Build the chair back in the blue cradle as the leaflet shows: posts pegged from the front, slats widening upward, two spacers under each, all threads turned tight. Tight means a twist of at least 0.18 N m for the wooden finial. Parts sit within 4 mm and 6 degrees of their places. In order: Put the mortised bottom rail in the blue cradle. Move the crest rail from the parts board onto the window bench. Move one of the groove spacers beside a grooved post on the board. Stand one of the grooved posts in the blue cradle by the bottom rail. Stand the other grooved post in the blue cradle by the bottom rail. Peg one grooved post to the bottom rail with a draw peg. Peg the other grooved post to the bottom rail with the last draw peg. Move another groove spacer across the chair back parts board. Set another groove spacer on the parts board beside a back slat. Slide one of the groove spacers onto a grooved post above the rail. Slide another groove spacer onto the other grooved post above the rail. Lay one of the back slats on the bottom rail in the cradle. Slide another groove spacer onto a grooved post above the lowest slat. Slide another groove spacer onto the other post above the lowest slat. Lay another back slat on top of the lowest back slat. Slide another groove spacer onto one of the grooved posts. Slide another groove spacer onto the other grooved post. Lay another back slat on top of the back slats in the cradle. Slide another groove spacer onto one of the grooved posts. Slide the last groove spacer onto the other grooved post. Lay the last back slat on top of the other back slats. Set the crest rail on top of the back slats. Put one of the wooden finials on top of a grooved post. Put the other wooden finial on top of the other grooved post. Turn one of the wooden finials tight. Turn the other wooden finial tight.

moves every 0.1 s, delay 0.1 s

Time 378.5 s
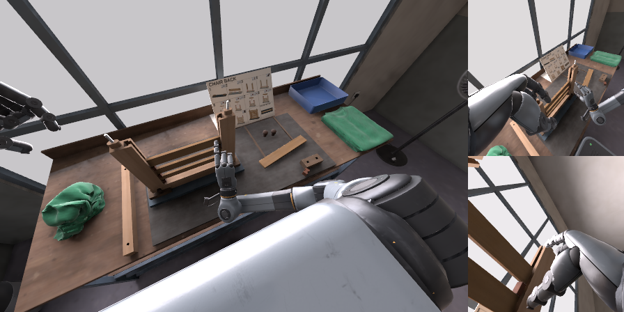C555 R488622338492499600501400499071t517487622i529605624m506544575r487540566e573611290 L417547292546588487491490401018t517478624i526429625m506456575r487460567e376569214 E476555

R527505500492512516500t500518502i498484501e501515461
R535506501491516520500i499487500e499516450
R541508501490518522500t500510500i499489500e495515444
R543508502490519524500t500510499i499488500e490512442
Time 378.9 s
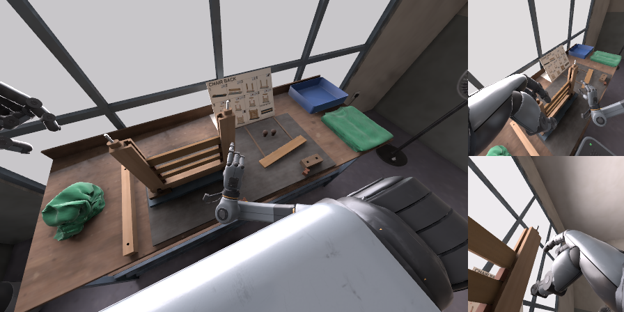C555 R502625339510512599526404509045t517505624i527589625m506544575r487540566e573617275 L417547292546588487491490401018t517478624i526429625m506456575r487460567e376569214 E476555

R543509503490519525500t500512499i499488500e485509445
R543509503491519525500t500511500i499488500e485505458
R544509504492520524500t500509500i499495500e487502471
R544510504492521524500t500496500e489501481
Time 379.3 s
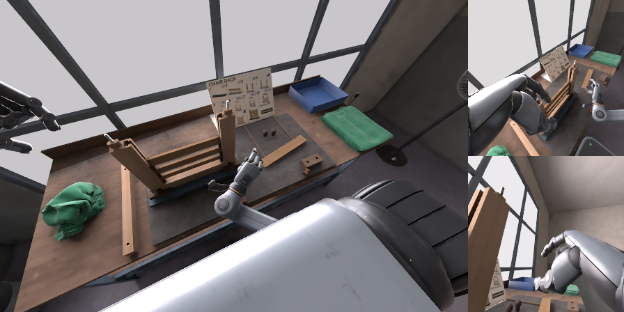C555 R521629340528532590561421509025t517517624i526574625m506544575r487540566e569620253 L417547292546588487491490401018t517478624i526429625m506456575r487460567e376568214 E476555

R544512504493521524500t500502500i499494499m500500499e491500489
R544513505494521524500t500499500i500498500m500500499e490501490
R544514505494522524500t500504500m500501500e486501490
R544516504494522524500t501505499i500496499m500501500e484502492
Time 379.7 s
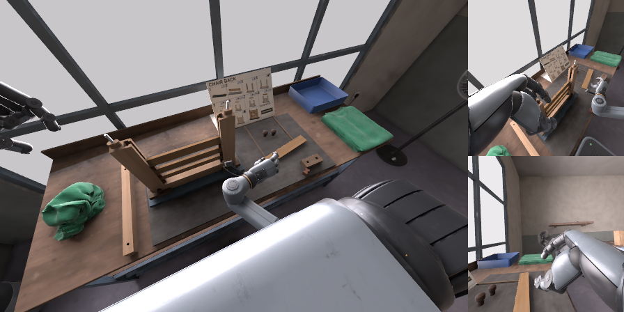C555 R541636341539552576585448493023t517518624i526571625m506544574r487540566e564621247 L417547292546588487491490401018t517478624i526429625m506456575r487460567e376568214 E476555

R544518504495523524500t501512498i499489497m500500497r500500497e483502496
R544520504496523523500t500501500i500499500m500499500r500500501
R544522505496524522500i500505501r500500501
R545524505496524522500m500500502
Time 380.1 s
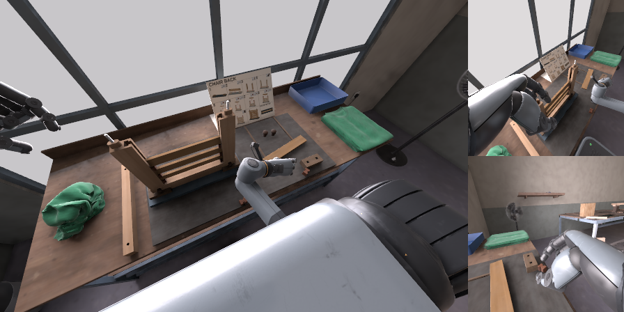C555 R561645342540571558591477465014t517524623i525566624m506544573r487540566e558621244 L417547292546588488491490401018t517478624i526429625m506456575r487460567e376569214 E476555

R544526505497524521500
R543529504497524520500
R541530503498524518500e493502527
R538529503498523516500e498501529
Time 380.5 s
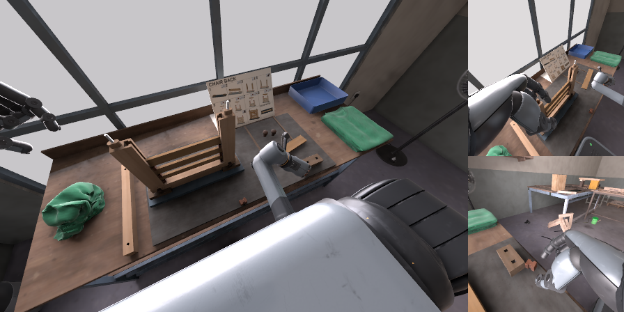C555 R580657343534584542576501435020t517521623i526571625m506544575r487540567e550623251 L417547292546588488491490401018t517478624i526429625m506456575r487460567e376569214 E476555

R531523503499518513500e499501525
R521517502499512509500e495500519
R510508500499506504500
R502502500500502501500
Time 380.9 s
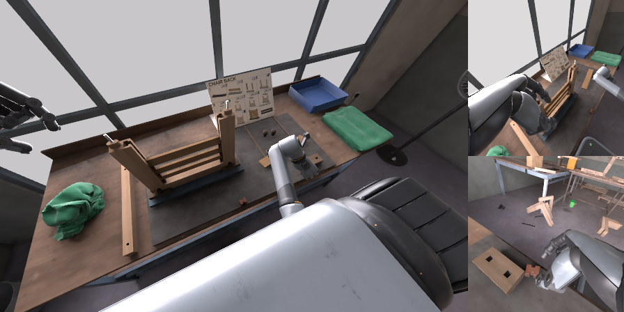C555 R591667343528590533558511419020t517521623i526571625m506544575r487540567e549623261 L417547292546588488491490401018t517478624i526429625m506456575r487460567e376569214 E476555

hold
R500499500500500500500
R500500500
R501504501
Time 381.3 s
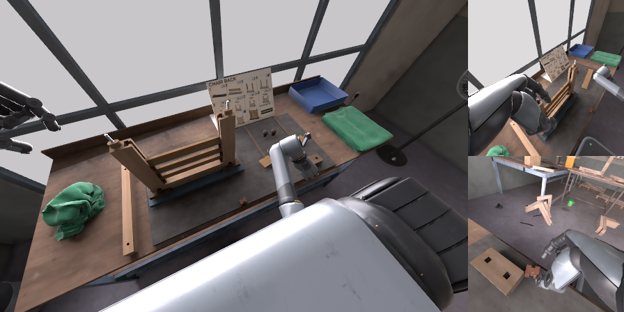C555 R591667343528590532557511418020t517521623i526571625m506544575r487540567e549623262 L417547292546588488491490401018t517478624i526429625m506456575r487460567e376569214 E476555

R501509501
R501512501
R501515501500501500500
R501515501
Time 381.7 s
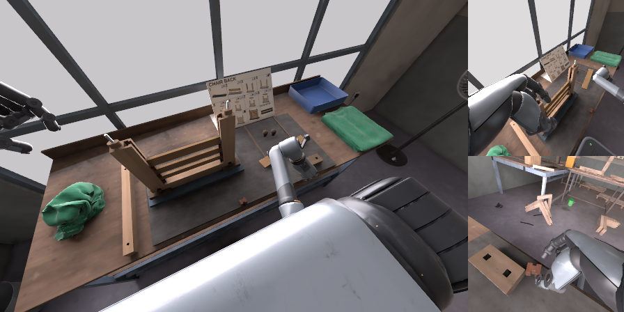C555 R592671344528590532557511418020t517521623i526571625m506544575r487540567e549623262 L417547292546588488491490401018t517478624i526429625m506456575r487460567e376569214 E476555

R502513501
R502510501
R501507501
hold
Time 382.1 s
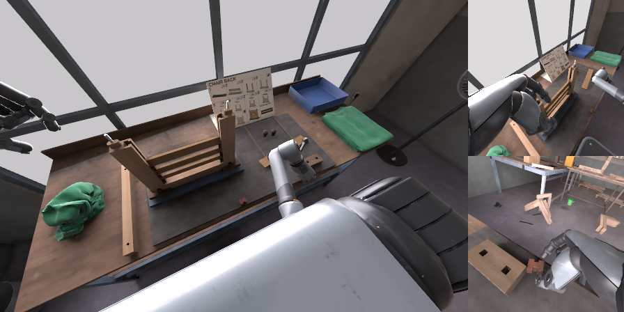C555 R592676344529590532556511418020t517521623i526571625m506544575r487540567e549623264 L417547292546588488491490401018t517478624i526429625m506456575r487460567e376569214 E476555

R500501500
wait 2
Rt500503500i500498500
Rt500506500i500496500
hold
Rt500504500i500496500
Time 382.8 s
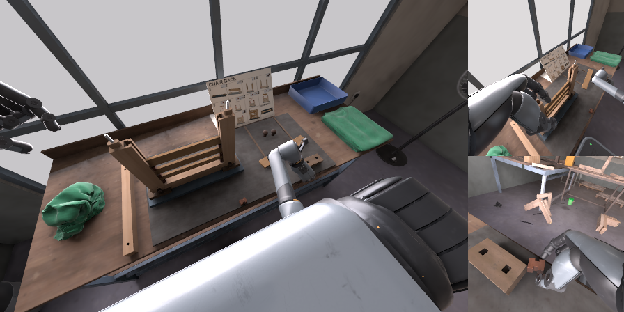C555 R592677344529590532556511418017t517523623i526570625m506544575r487540567e549623264 L417547292546588487491490401018t517478624i526429625m506456575r487460567e376569214 E476555

Rt500504500i500496500
Ri500496500
Rt500503500i500496500
Rt500504500i500496500
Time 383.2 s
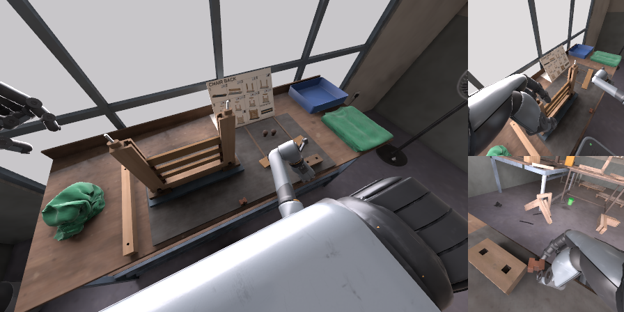C555 R592677344529590532556511418010t517528624i525565625m506544575r487540567e549623264 L417547292546588487491490401018t517478624i526429625m506456575r487460567e376568214 E476555

Rt500503499i500497499
Rt501510497i499490497m500500497r500500497
Rt502517494i499484493
Rt502518494i498483493m500500497r500500497
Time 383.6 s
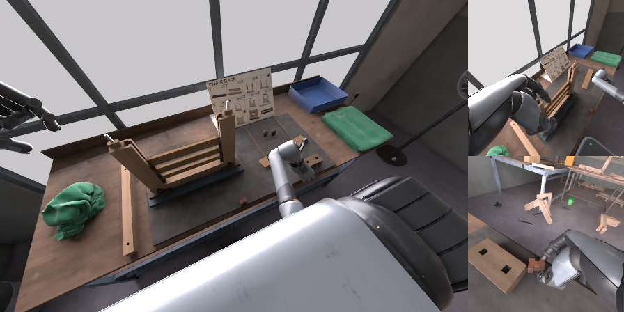C555 R592677344529590532556511418007t516530623i525563625m506544573r487540565e549623264 L417547292546588488491490401018t517478624i526429625m506456575r487460567e376569214 E476555

Rt503518494i499482493m500500497r500500497
Rm500500497r500500497
Rm500500497r500500497
Rm500500497r500500497
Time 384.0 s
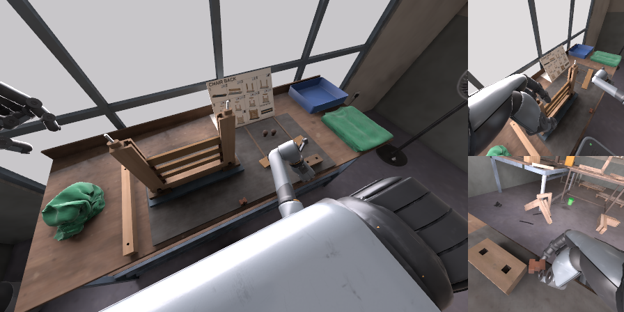C555 R592677344529590532556511418005t515531623i525562624m506544570r487540562e549623264 L417547292546588487491490401018t517478624i526429625m506456575r487460567e376569214 E476555

hold
Rt505517495m500500497r500501497
hold
Rm500500497
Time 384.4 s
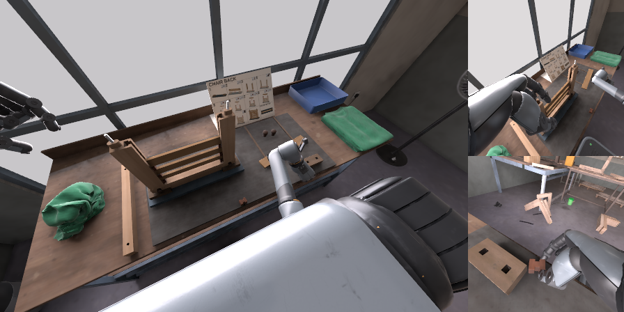C555 R592677344529590532556511418005t515531623i525562624m506544566r487541558e549623264 L417547292546588487491490401018t517478624i526429625m506456575r487460567e376568214 E476555

Rr500501499
hold
hold
R500494500 L493505497
R500488500 L485511493
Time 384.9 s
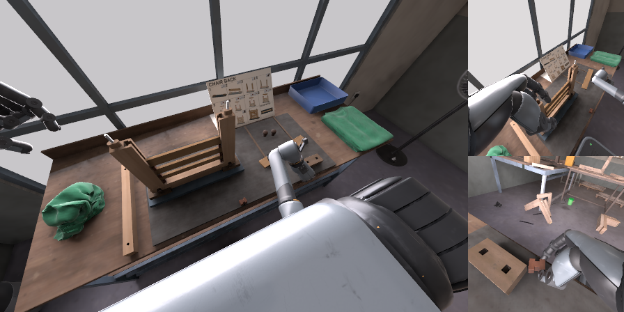C555 R592676344529590532556511418006t516531623i525562624m506544564r487542557e549623264 L417547292545588488491490401018t517478624i526429625m506456575r487460567e376569214 E476555

R500481500 L476519489e505512478
R500477500 L470526486e506510468
R500479500 L468532485
R499484499500499500500 L468534485
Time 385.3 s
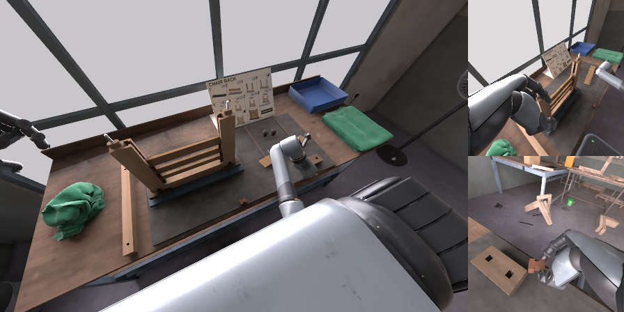C555 R592668344529590532556511418006t516531623i525562624m506544564r487542557e549623264 L406556287546588488492491401018t517478624i526429625m506456575r487460567e378573205 E476555

R494488500502495503500 L469535486
R488490499504490507500e507500482 L472533488e510507474
R480487498506484511500e513499472 L478526490e507499477
R474483497509478515500e516498466 L484518491
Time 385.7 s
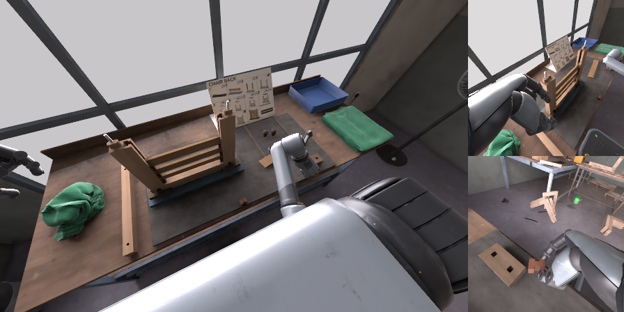C555 R588663344519591538563519425006t516531623i525562624m506544564r487542557e550623259 L393571282546588487492490401018t517478624i526429625m506456575r487460567e384581194 E476555

R472482497510475517500t505518495m500501499r500501499e526496463 L492509495
R472482497509473516500e539492465
R471482498509471515500e548486468
R471483498509470514500e549481472
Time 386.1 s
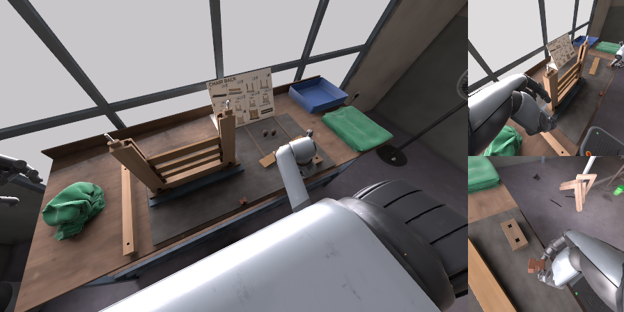C555 R575654344482584550579543457006t516531623i525562624m506545563r486543556e561621245 L390574280546588488491490401018t517478624i526429625m506456575r487460567e385581192 E476555

R471483497508470513500e538482477
R471482497508469511500e525485482
R471482499508469509500e519487486
R472482500508468507500e519488491 L499500500
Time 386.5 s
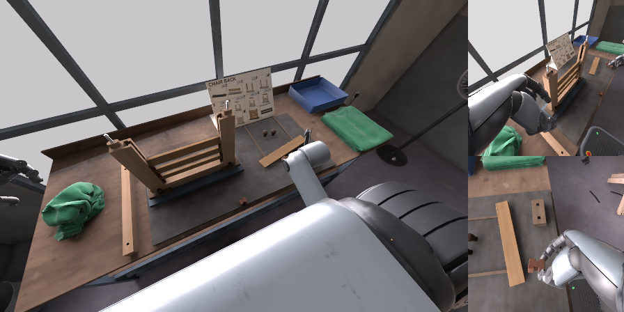C555 R560647343447573543581559500006t516531623i525562624m506545563r486543556e576614235 L390574280545588487491490401018t517478624i526429625m506456575r487460567e385581192 E476555

R472483500508468506500e520489497
R473483499508468504500e521490502
R472482499508468502500e522490508
R471482499508467500500
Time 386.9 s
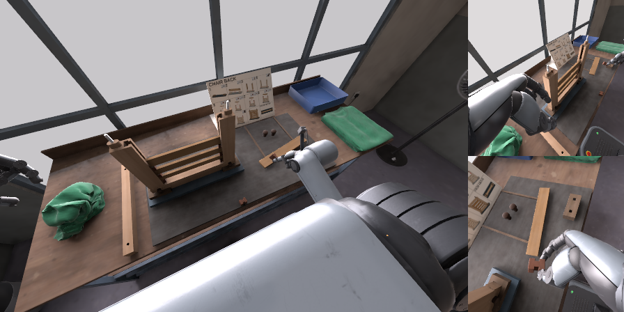C555 R547639341427565520567561542006t516531623i525562624m506545563r486543556e585610233 L390574280545588487491490401018t517478624i526429625m506456575r487460567e385581191 E476555

R470482500508467497500
R470482500507468495500
R469481499507469493500
R468481498507469492500
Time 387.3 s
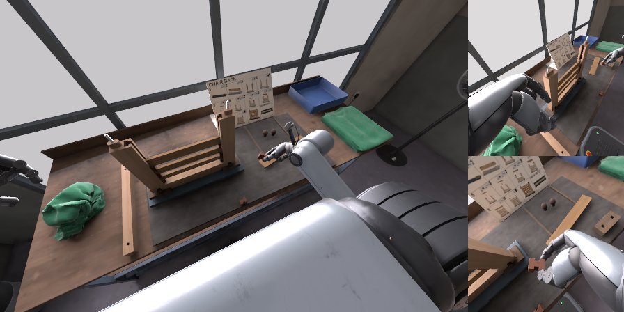C555 R533632340428569491541552575006t516531623i525562624m506545563r486543556e594606242 L390574280545588487491490401018t517478624i526429625m506456575r487460567e385581191 E476555

R465480497506470489500
R463480497506471487500
R462480496506473484500t505518494
R461479495506474482500
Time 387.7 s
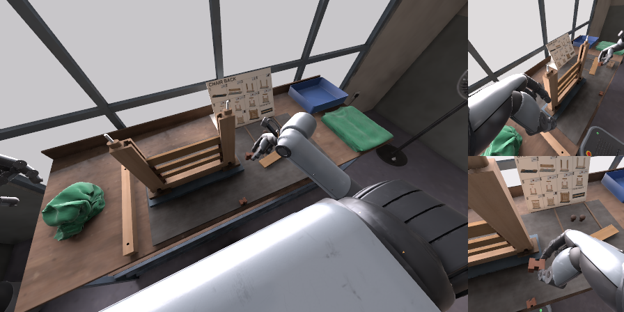C555 R519624337450582471512540591006t516531623i525562624m506545563r486543556e599603261 L390574280545588487491490401018t517478624i526429625m506456575r487460567e385581191 E476555

R460479494505478481500e488482575
R460480494504482482500e478480574
R458479494502487485500e464486566
R455478493501492490500e454492555
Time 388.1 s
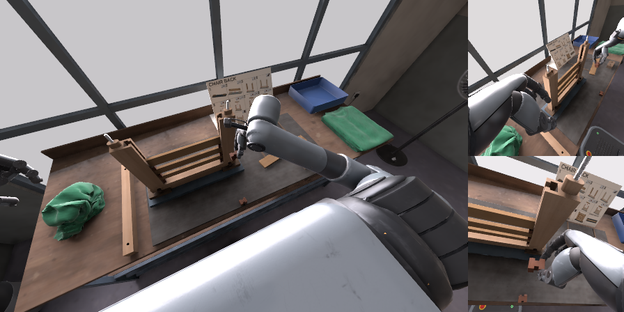C555 R503616334484593467493533594006t517531623i525563624m506545563r486543556e593597292 L390574280545588487491490401018t517478624i526429625m506456575r487460567e385581191 E476555

R451477492501496494500e455484551
R449477492e458473548
R449476494e459466544
R449476495e458462538
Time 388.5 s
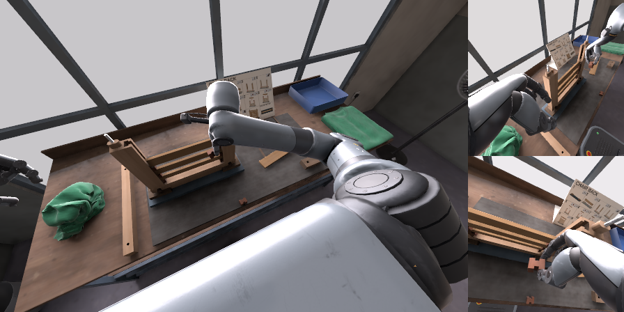C555 R482607331494594467490533594006t517531623i525563624m506545563r486543556e575589315 L390574280545588487491490401018t517478624i526429625m506456575r487460567e385581191 E476555

R448477495e457459533
R447478496e456456527
R447478497e456454521
R447477498e455456514
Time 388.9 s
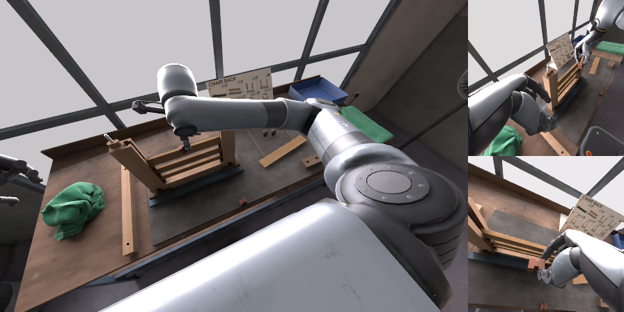C555 R460598329494594466490533594006t517531623i525563624m506545563r486543556e555572330 L390574280545588487491490401018t517478624i526429625m506456575r487460567e385581191 E476555

R447478499500500502500e453467506
R447478499e450478499
R448480500e451484494
R451481501e455484491
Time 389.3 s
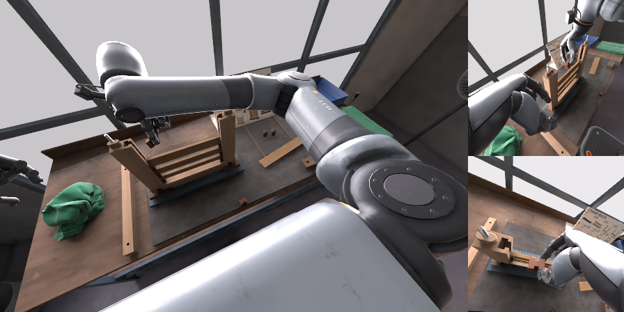C555 R438589328494594466490533594006t517531623i525563624m506545563r486543556e534557333 L390575280545588487491490401018t517478624i526429625m506456575r487460567e385581191 E476555

R461484501e463488490
R472489500e475493491
R485494500e486496495
hold
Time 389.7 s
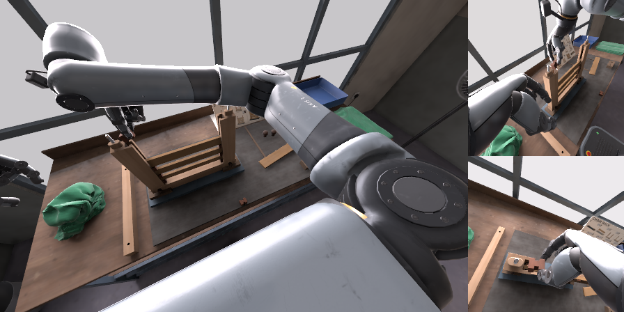C555 R423584329494594466490533594006t517531623i525563624m506545563r486543556e519552329 L390575280546588487491490401018t517478624i526429625m506456575r487460567e386582191 E476555

hold
R501499501501500501500
R500500500
hold
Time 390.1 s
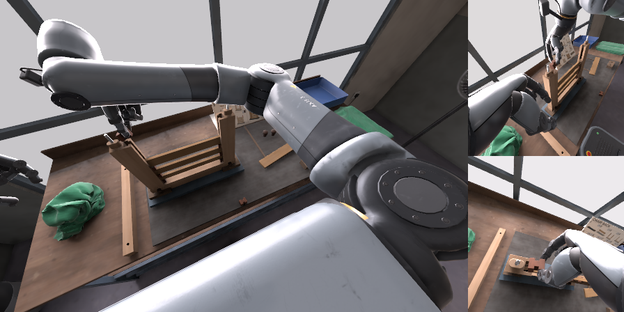C555 R422583329493594467490532594006t517531623i525563624m506545563r486543556e517550328 L390574280545588487491490401018t517478624i526429625m506456575r487460567e385581191 E476555

hold
hold
hold
L501500500
L501500500
